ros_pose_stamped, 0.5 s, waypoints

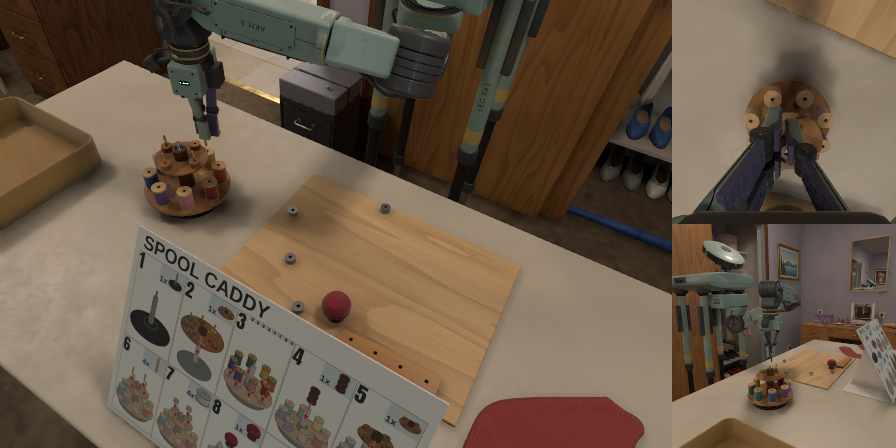R 666 -239 175, 0 0 -100, 93 36 0, 3. Base. Camera 1168 325 709, -60 -32 -73, -52 85 5
pose: {position: {x: 0.6656, y: -0.2392, z: 0.1754}, orientation: {x: -0.565, y: -0.825, z: -0.002, w: 0.002}}
gripper: {position: 0.0034}
base: {forward: 0.0000, left: 0.0000, turn_left: 0.000}

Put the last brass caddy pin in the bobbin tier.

pose: {position: {x: 0.6538, y: -0.2834, z: 0.1666}, orientation: {x: -0.562, y: -0.827, z: 0.002, w: -0.001}}
gripper: {position: 0.0000}
base: {forward: -0.0001, left: 0.0000, turn_left: 0.000}
